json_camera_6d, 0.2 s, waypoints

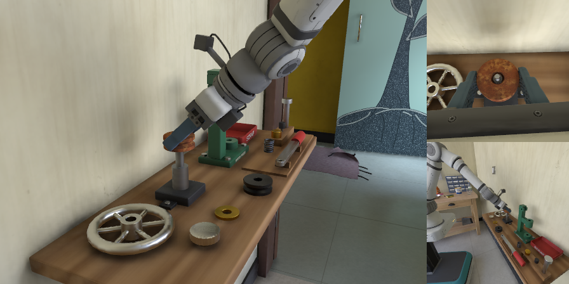R -59 -9 646, -67 57 46, 35 -30 89, 55. Camera 314, 0 -95 -32
{"arm": {"position": [-0.059, -0.009, 0.646], "rotation": [-0.649, -0.761, -0.002, 0.351, -0.302, 0.886], "gripper": 0.055}}

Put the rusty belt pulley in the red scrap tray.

{"arm": {"position": [-0.058, -0.044, 0.635], "rotation": [-0.647, -0.763, -0.004, 0.351, -0.303, 0.886], "gripper": 0.046}}
